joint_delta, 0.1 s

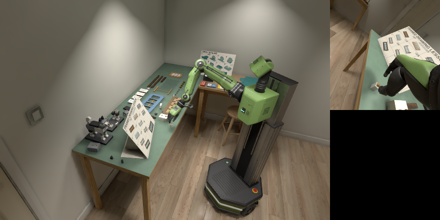R joints -41 119 115 -20 100, 507 -366 65, 20 -14 -97, 94 31 15, 19, tips 15 23 124, 15 70 125, 7 43 74, -10 40 66. Torso joints 604. Base. Camera 1172 755 1072, -39 -73 -57, -89 46 2

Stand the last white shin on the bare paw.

R492507476543524501t500500500i500500500m500500500r500500499 B500500500
